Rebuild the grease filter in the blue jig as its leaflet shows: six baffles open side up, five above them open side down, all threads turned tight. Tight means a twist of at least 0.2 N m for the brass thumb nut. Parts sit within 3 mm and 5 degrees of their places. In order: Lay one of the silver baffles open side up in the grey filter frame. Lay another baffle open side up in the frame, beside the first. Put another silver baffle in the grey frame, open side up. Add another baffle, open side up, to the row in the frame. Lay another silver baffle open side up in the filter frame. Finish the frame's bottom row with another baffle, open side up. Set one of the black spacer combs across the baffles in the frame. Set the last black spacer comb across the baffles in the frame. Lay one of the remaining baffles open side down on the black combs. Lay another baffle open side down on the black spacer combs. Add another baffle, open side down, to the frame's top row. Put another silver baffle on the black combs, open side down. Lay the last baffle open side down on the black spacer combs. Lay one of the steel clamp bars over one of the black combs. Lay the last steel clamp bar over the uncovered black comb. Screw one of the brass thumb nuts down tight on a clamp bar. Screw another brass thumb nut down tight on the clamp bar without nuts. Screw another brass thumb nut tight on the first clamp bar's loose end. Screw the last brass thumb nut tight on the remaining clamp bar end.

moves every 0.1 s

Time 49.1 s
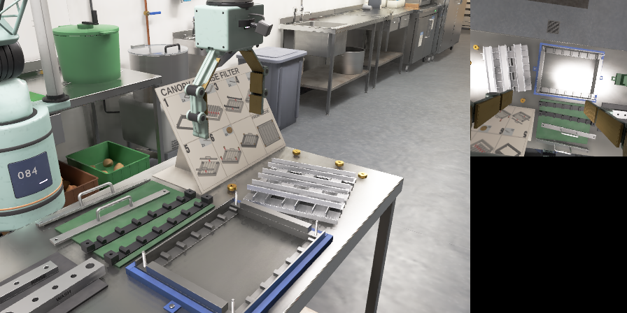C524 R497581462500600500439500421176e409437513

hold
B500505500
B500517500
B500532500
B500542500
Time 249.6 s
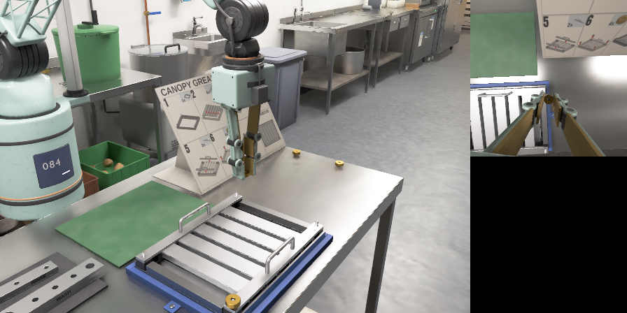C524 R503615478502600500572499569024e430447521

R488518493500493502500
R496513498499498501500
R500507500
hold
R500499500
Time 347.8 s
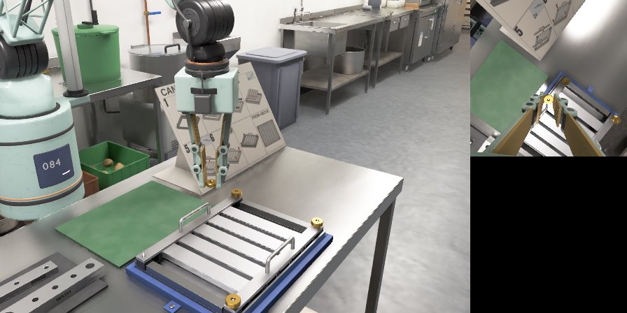C524 R484613462501600502599499490024e420443513

R467499448498479501500
R467499448498479501500
R467500447498479501500
R467501448499480501500
R467500448499480501500
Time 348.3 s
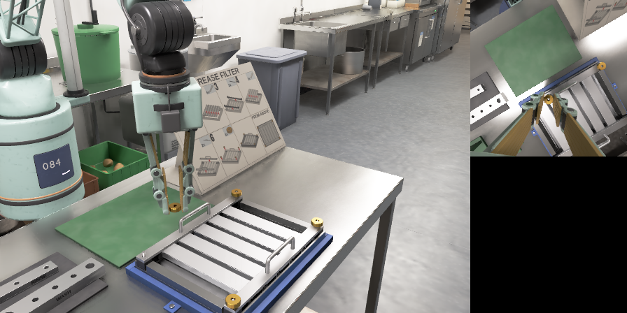C524 R467613435500600502596499528024e410445498

R468501449498481500500
R472505456498485500500
R479513467498491501500
R487519479
R495518490498499501500
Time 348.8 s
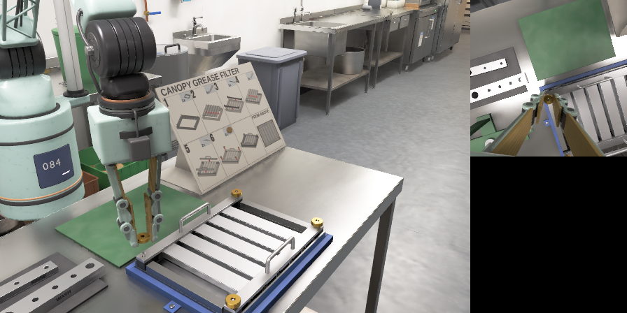C524 R455618418500600502589499546024e404451485

R499511498
R500505501
hold
hold
hold
hold
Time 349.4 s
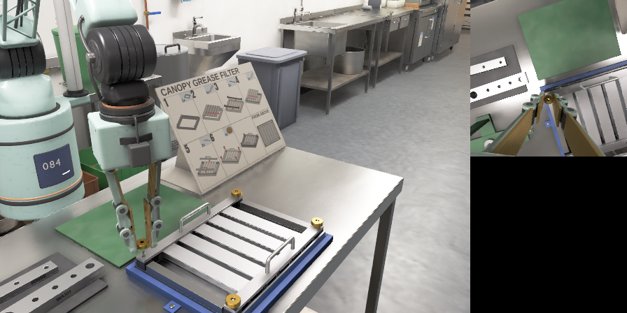C524 R455620418500600500589500546024e405452484

R501504500
R501507500
R500508500
R500507501
R500506501
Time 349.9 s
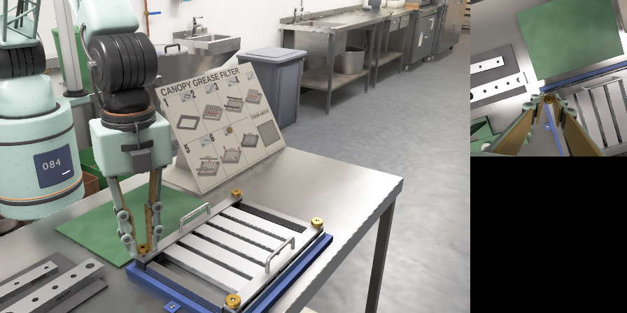C524 R455624418500600500589500546024e406454483

R500506500
hold
hold
R500502499500508500500
R500502499500517500500
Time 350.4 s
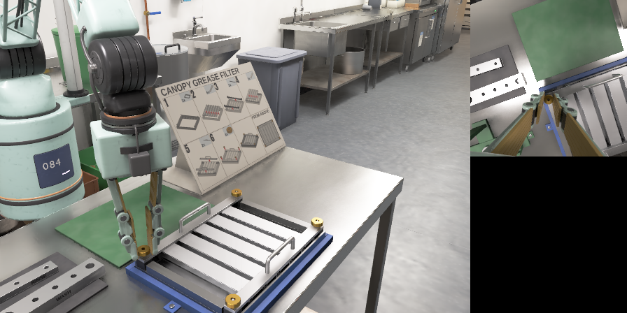C524 R455624418500600500592500539024e406455483

R500502499500528500500
R500502499499537500500
R500502499500542500500
R500502499500543500500
R500502499500543500500
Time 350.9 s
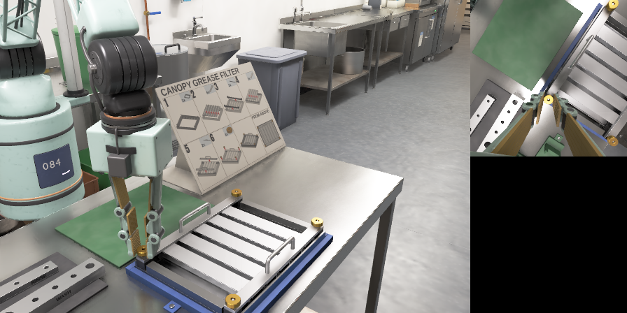C524 R455624418500600501596500472024e406455483

R500502499499543500500
R500502499500543500500
R499502499500544500500
R499502499500544500500
R499502499500543500500
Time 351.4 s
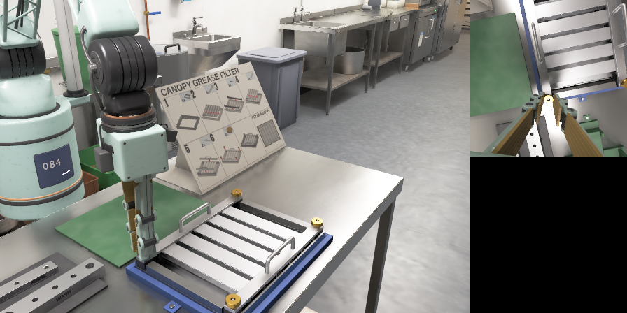C524 R456624418500600500548500412024e406455483

R499502499500543500500
R499501499500544500500
R499501499500544501500
R499501500500543501500
R499501500500542500500
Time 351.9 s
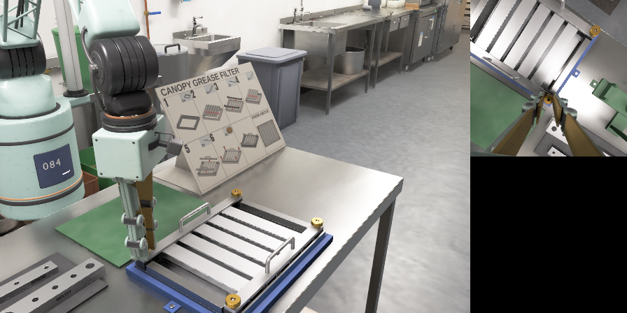C524 R456625418500600500473500404024e406455483

R499501500500542500500
R499501500500542500500
R499501500501542501500
R499501500501542500500
R499501500500542500500
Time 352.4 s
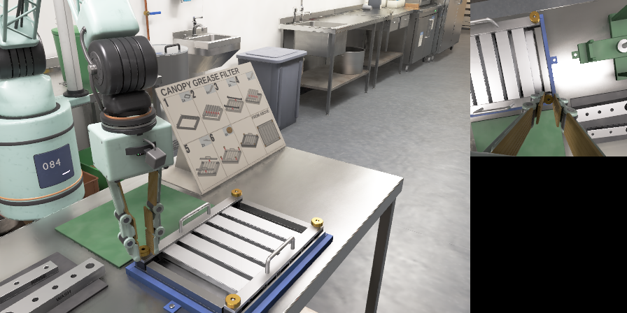C524 R455625417500600500414500449024e406455482

R499501500500542500500
R499501500500541500500
R500501500501541500500
R500501501500541500500
R500501501500541500500
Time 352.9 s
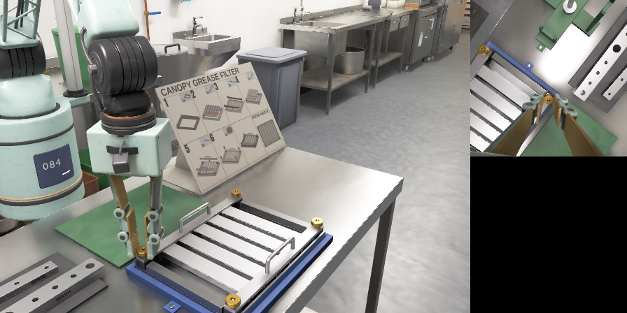C524 R455625417500600500402500522024e406455483

R500501501500541500500
R500501500501541500500
R500501500501541499500
R500501500500542499500
R500501500500542500500
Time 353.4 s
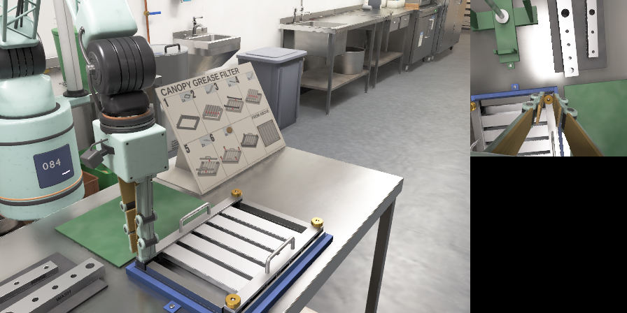C524 R455625417500600500444500583024e406455482

R501501500500541500500
R501501500500541500500
R501501500500541500500
R501501500500541500500
R501501500500541499500
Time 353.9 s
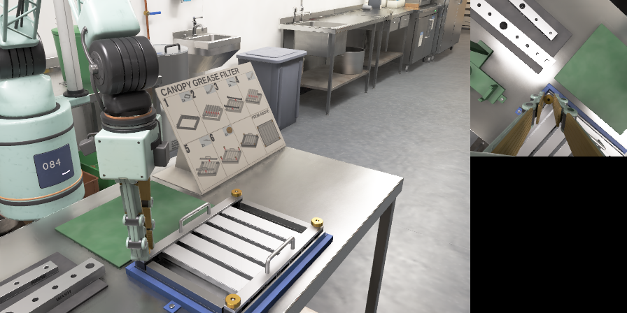C524 R455625418500600500516500599024e406455483

R501501500500541499500
R501501499500541500500
R501501499500537500500
R501501499500523500500
hold
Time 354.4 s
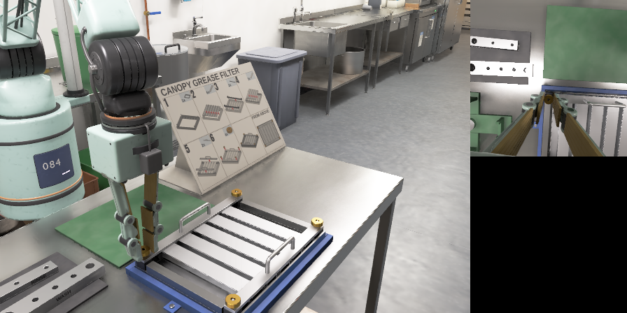C524 R455625418500600500567500574024e406455482

hold
R501501499499499499510
R501502499499498499508
R501503499500494500500
R500502500500481500500
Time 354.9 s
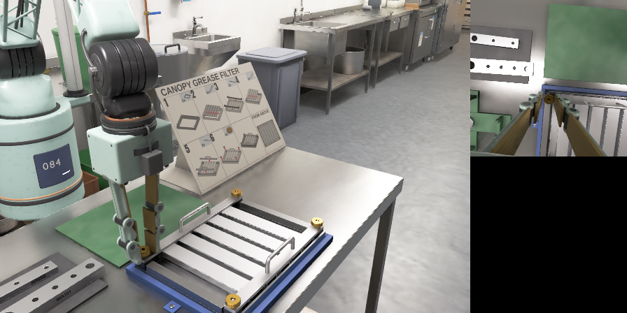C524 R455626417500600500563500578033e406455482

R500500500500466500500
R499499500500458500500
R500500500500457500500
R500500500500458500500
R500500500500457500500
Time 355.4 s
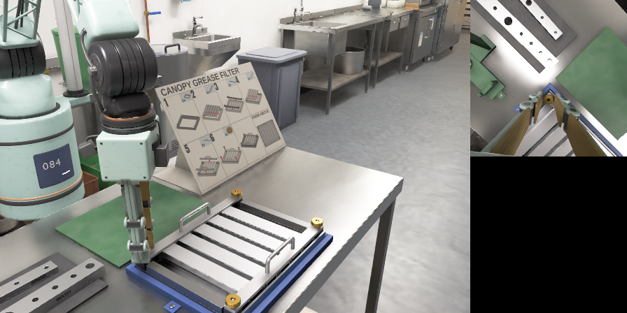C524 R455625417500600500493500600033e406455482

R500500500500457500500
R500500500500457500500
R500500500500458500500
R500500500500458500500
R500500500500458500500
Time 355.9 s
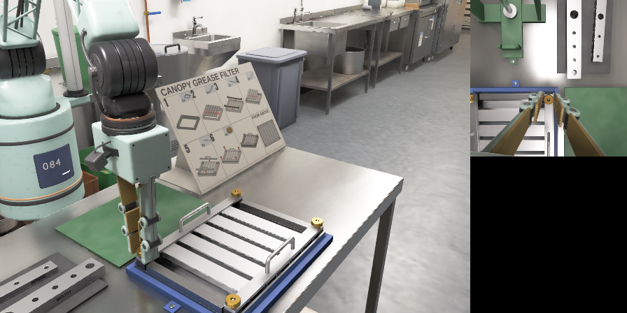C524 R455625418500600500425500566033e406455482

R500500500500457500500
R500501500500457500500
R500500500500457500500
R500499500500458500500
R500500500500458500500
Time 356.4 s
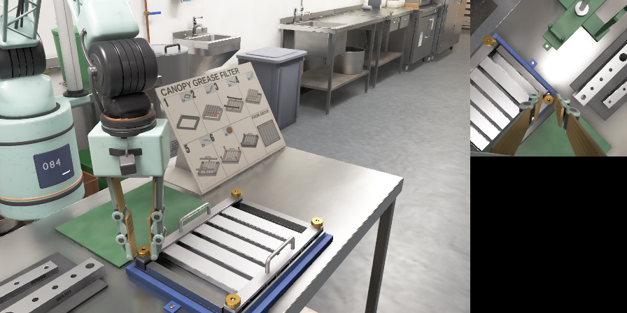C524 R455625418500600500400500494033e406455482

R500500500500458500500
R500500500500458500500
R500500500500457500500
R500500500500457500500
R500500499500458500500
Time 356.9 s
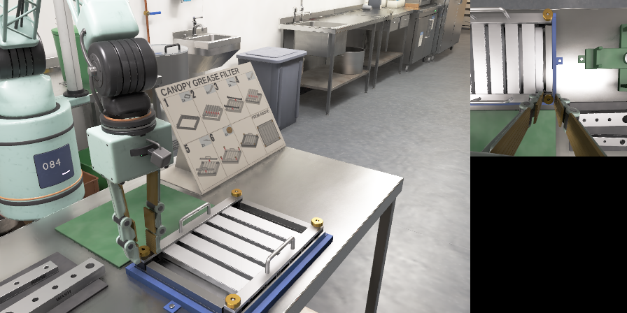C524 R455625418500600500434500425033e406455482

R500500500500458500500
R500500500500457500500
R500500500500457500500
R500500500500458500500
R500500500500458500500
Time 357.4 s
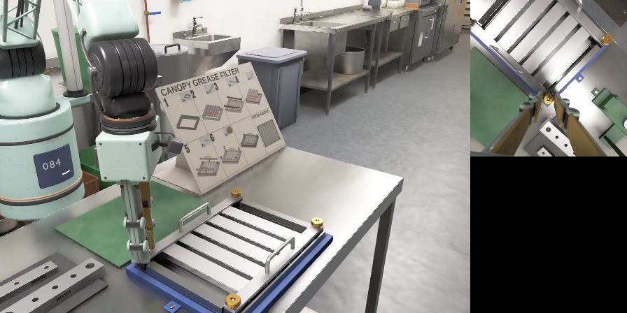C524 R455625418500600500505500400033e406455482

R500500500500457500500
R500500500500457500500
R500500500500458500500
R500500500500458500500
R500500500500457500500
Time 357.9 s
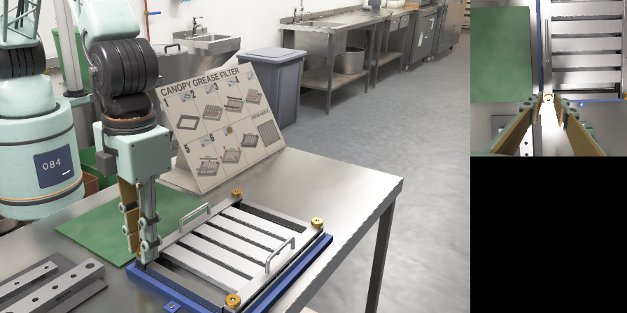C524 R455625418500600500574501433033e406455482

R500500500500457500500
R500500500500458499500
R500500500500458499500
R500500500500457500500
R500500500500457500500
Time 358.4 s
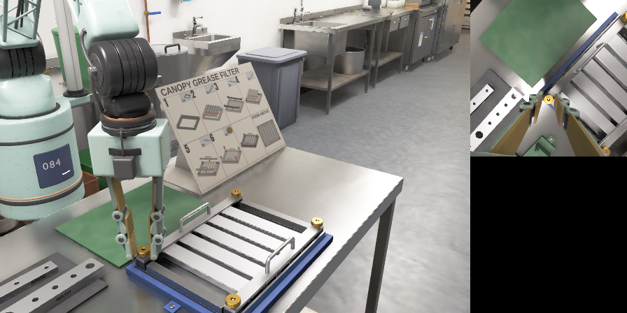C524 R455625418500600500600500504033e406455482

R500500500500463500500
R499500500500479500500
R500500500500493500500
hold
hold
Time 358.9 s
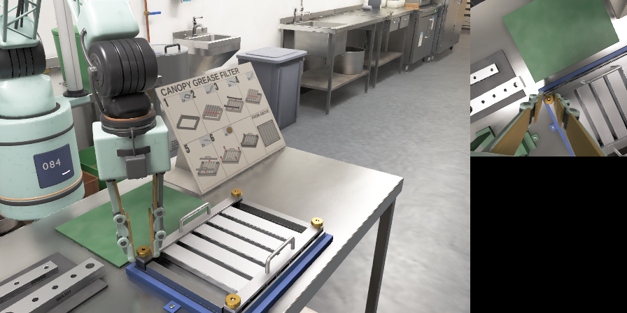C524 R455625418500600500595500531033e406455482

R500500500500502500484
R500500500500505500500
R500500500500519500500
R500500500500534500500
R500500500500542500500
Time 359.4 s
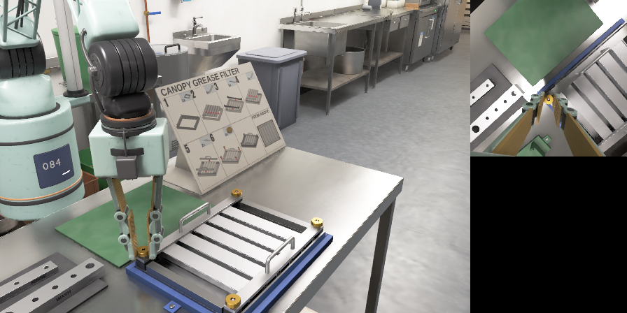C524 R455625418500600500600500497024e406455482

R500500500500543500500
R500500500500543500500
R500500500500542500490
R500500500500542500500
R500500500500543500500
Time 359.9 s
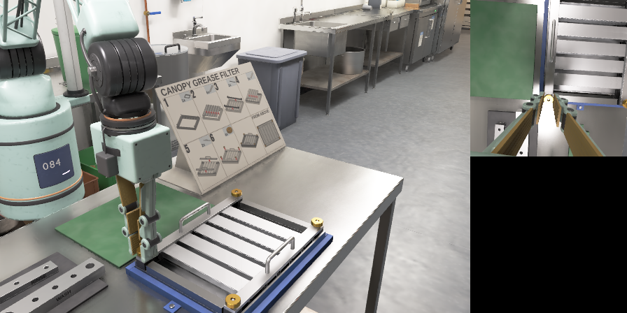C524 R455625418500600500569500428024e406455482

R500500500500543500500
R500500500500542500500
R500500500500542500500
R500500500500543500500
R500500500500543500500
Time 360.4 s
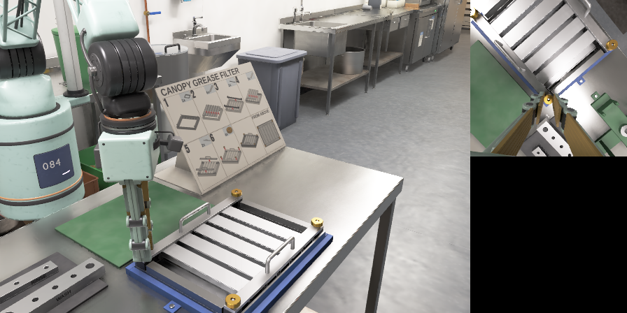C524 R455625418500600500498500400024e406455482

R500500500500542500500
R500500500500542500500
R500500500500543500500
R500500500500543500500
R500500500500543500500
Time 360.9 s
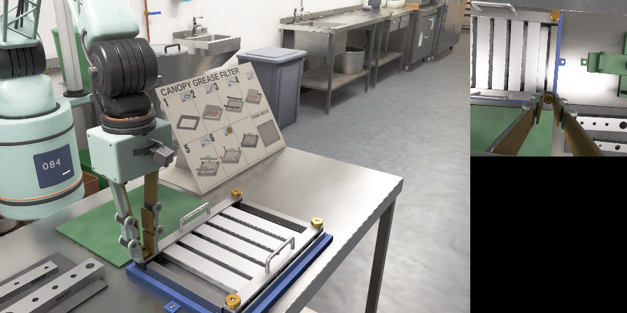C524 R455625418500600500429500430024e406455482

R500500500500542500500
R500500500500542500500
R500500500500543500500
R500500500500543500500
R500500500500542500500
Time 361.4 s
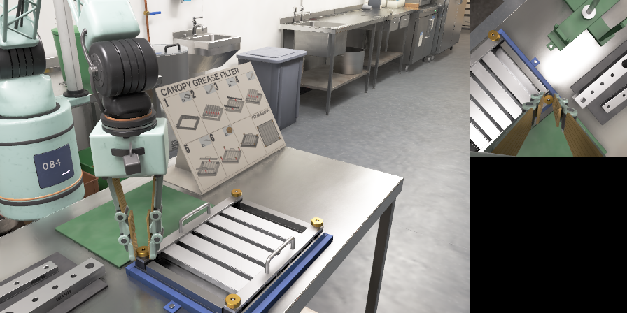C524 R455625418500600500400500500024e406455482

R500500500500542500500
R500500500500543500500
R500500500500543500500
R500500500500543500500
R500500500500542499500
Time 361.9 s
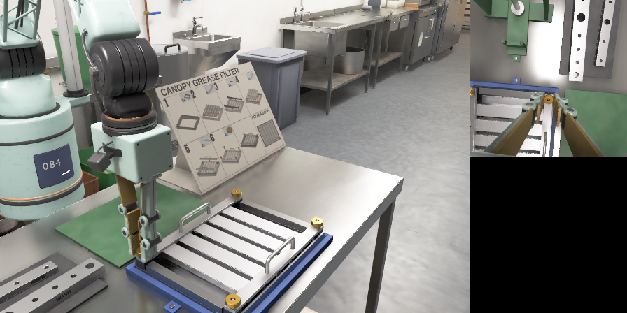C524 R455625418500600500429500571024e406455482

R500500500500542500500
R500500500500543500500
R500500500500543500500
R500500500500543499500
R500500500500542500500
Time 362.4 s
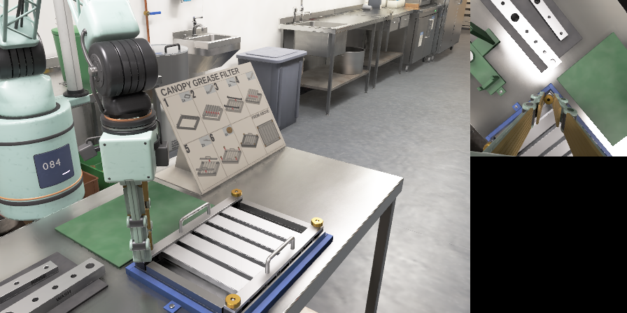C524 R455625418500600500500500600024e406455482

R500500500500542500500
R500500500500542500500
R500499500500543500500
R500499500500538500500
R500499500500522500500
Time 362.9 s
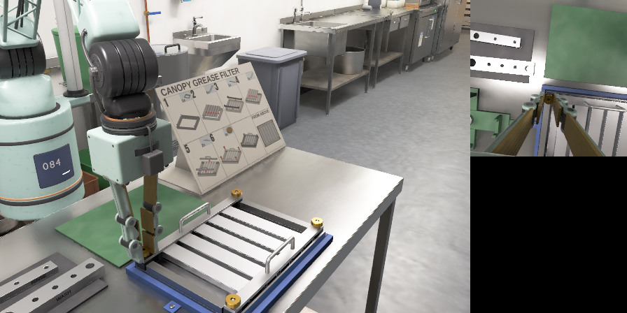C524 R455626418500600500566500576024e406455482

R500499500500507500500
hold
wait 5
R500499500500499500510
R500499500500495500508
R500499500500481500500
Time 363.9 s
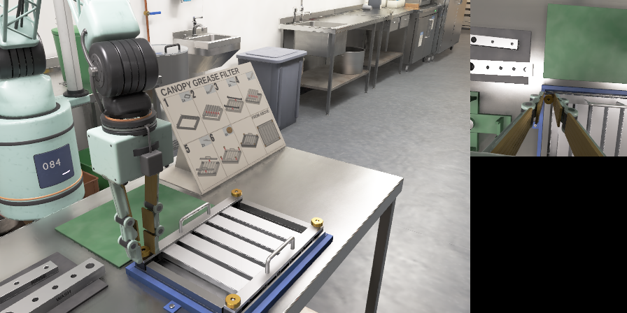C524 R455625418500600500565500576032e406455482

R500499500500466500500
R500500500500458500500
R500500500500457500500
R500500500500458500500
R500500500500458500500
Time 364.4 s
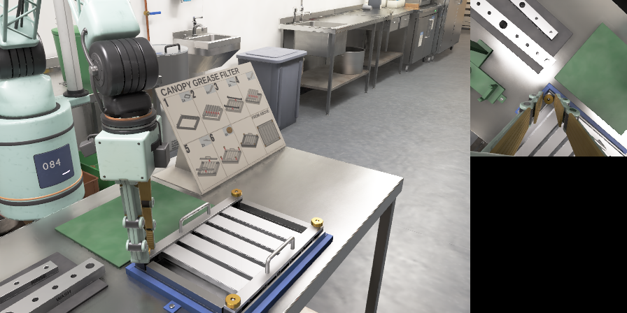C524 R455625418500600500508500600032e406455482

R500500500500457500500
R500500500500457500500
R500500500500458500500
R500500500500458500500
R500500500500457500500
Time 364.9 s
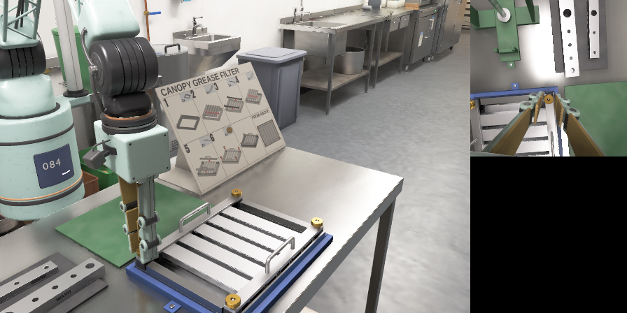C524 R455625418500600500430500572032e406455482

R499500500500457500500
R499500500500458500500
R500500500500458500500
R500500500500457500500
R500500500500457500500
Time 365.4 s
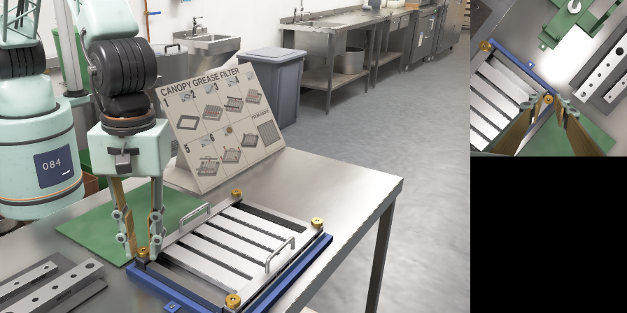C524 R455625418500600500400500509032e406455482

R500500500500458500500
R500500500500458500500
R500500500500457500500
R500500500500457500500
R500500500500458501500
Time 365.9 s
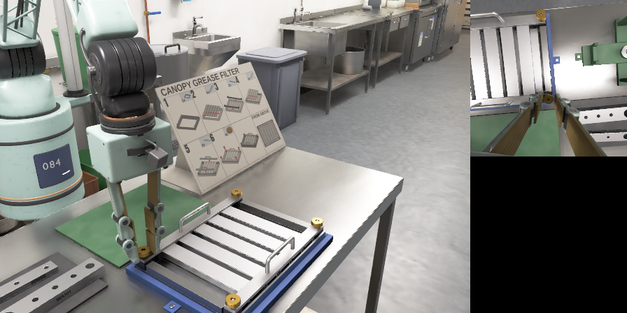C524 R455625418501600500428500430032e406455482

R500500500500458501500
R500500500500458500500
R500500500500457500500
R500500500500457500500
R501500500500458500500
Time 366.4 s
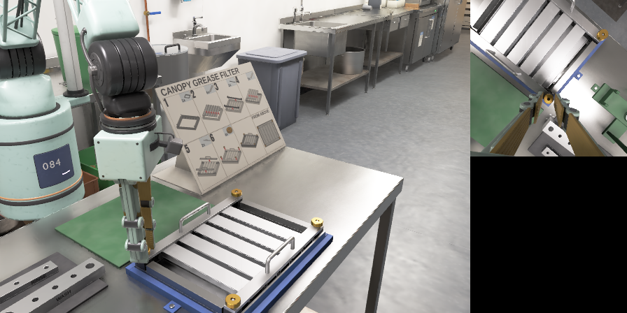C524 R455625418500600500498500400032e406455482

R500500500500458500500
R500500500500457500500
R500500500500457500500
R500500500500458500500
R500500500500458500500
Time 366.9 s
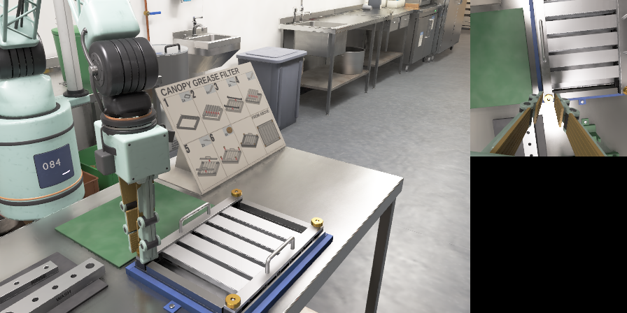C524 R455625418500600500568500427032e406455482

R500500500500457500500
R500500500500457500500
R500500500500458500500
R500500500500458500500
R500500500500457500500
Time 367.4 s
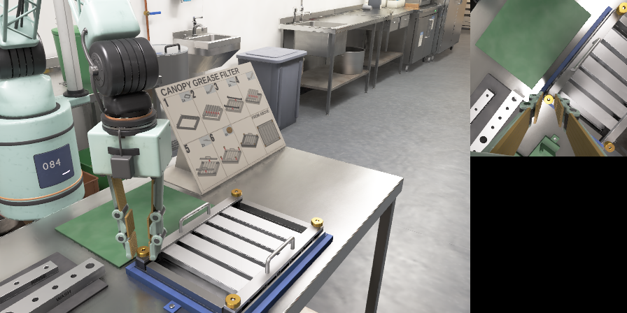C524 R455625418500600500600500496032e406455482

R500500500500463500500
R500500500500478500500
hold
hold
hold
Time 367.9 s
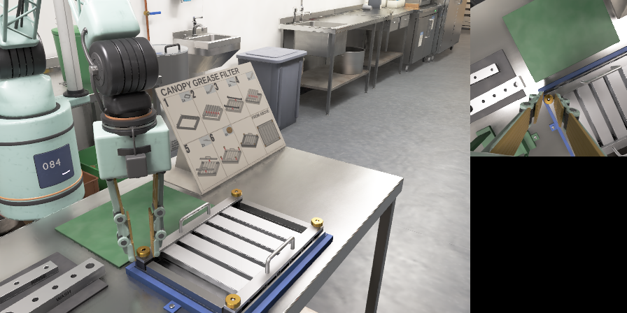C524 R455625418500600500595500531032e406455483

hold
hold
R500501500
hold
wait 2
R500500500500501500484
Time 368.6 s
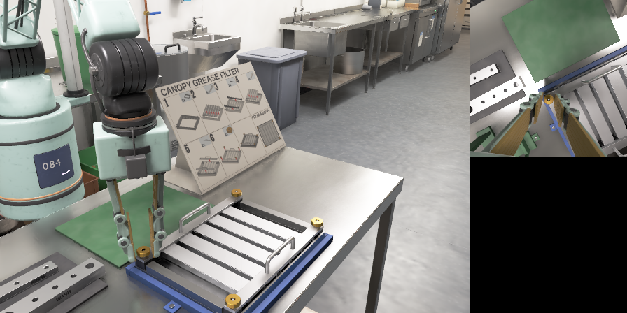C524 R455625418500600500595500531032e406455482

R500500500500505500500
R500500500500519500500
R500500500500534500500
R500500500500541500500
R500500500500543500500
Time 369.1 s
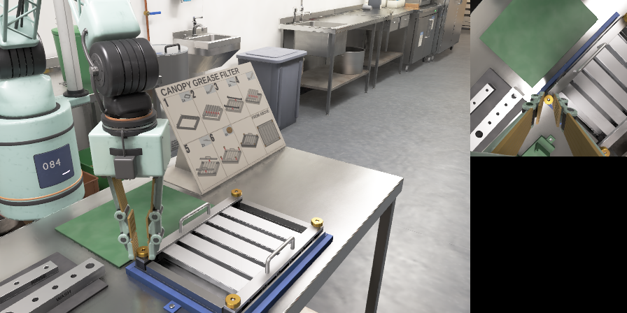C524 R455625418500600500599500490024e406455482

R500500500500543500500
R500500500500543500500
R500500500500542500500
R499500500500542500500
R499500500500543500500
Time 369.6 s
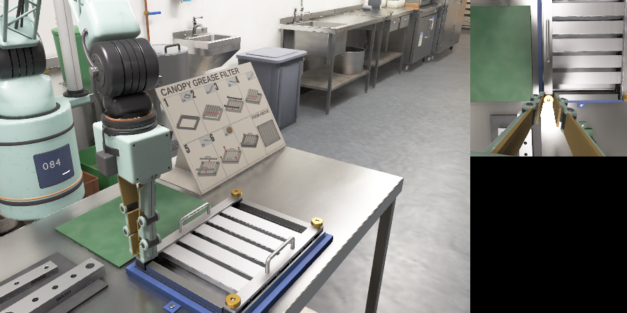C524 R455625418500600500564500423024e406455482

R499500500500543500500
R500500500500543500500
R499500500500542500500
R499500500500542500500
R499500500500542500500
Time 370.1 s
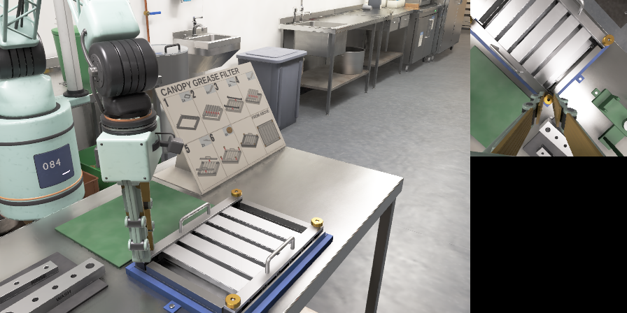C524 R455625418500600500491500400024e406455482

R499500500500543500500
R499500500500543500500
R499500500500543500500
R499500500500542500500
R500500500500542500500
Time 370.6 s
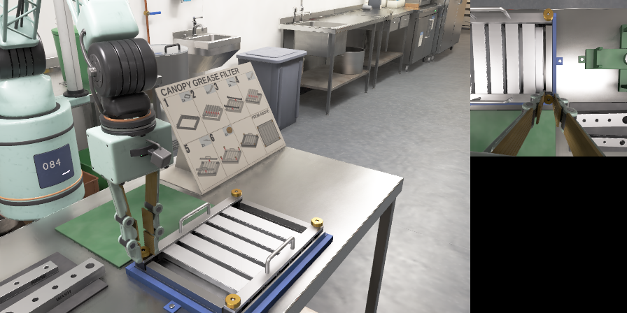C524 R455626417500600500423500436024e406455482

R500500500500543500500
R500500500500543500500
R499499500500543500500
R500499500500542500500
R500499500500542500500
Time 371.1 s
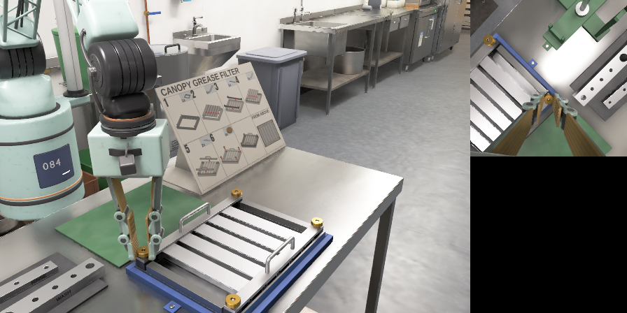C524 R455626417500600500400500508024e406455482

R500499500500543500500
R500499500500543500500
R500499500500542500500
R500499500500542500500
R500499500500543500500
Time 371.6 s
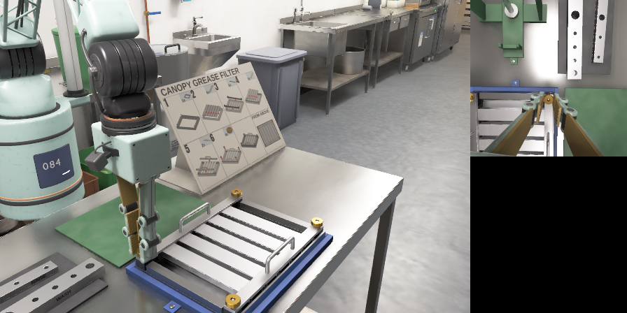C524 R455626418500600500435500576024e406455482

R500499500500543500500
R500499500500543500500
R500499500500542500500
R500499500500542500500
R500499500500543500500
